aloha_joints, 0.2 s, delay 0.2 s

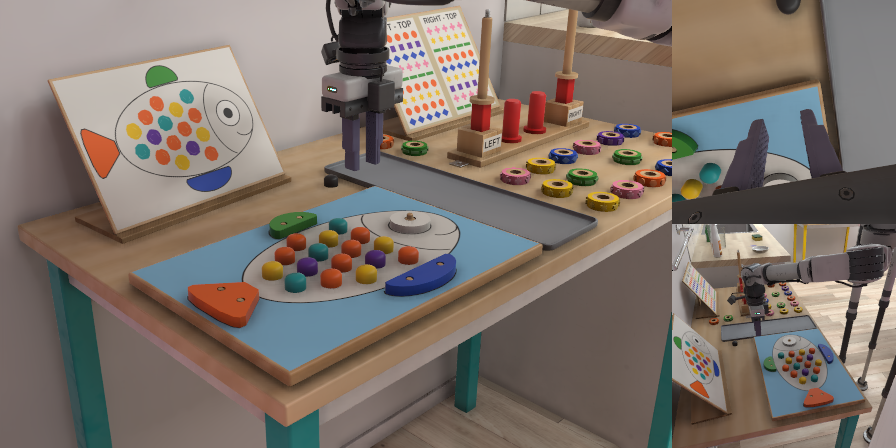R joints -37 103 102 108 81 74 -49, 700 -129 843, 0 0 -100, -35 -94 0, 30. Torso joints 602. Base. Camera 254 837 1200, 41 -82 -40, -89 -45 -1
[-0.643, 1.801, 1.786, 1.893, 1.411, 1.299, -0.849, 0.27, 0.602, 0.000, 0.000, 0.000]

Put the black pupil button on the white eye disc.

[-0.439, 1.741, 1.811, 1.583, 1.402, 1.329, -0.749, 0.27, 0.602, 0.000, 0.000, 0.000]
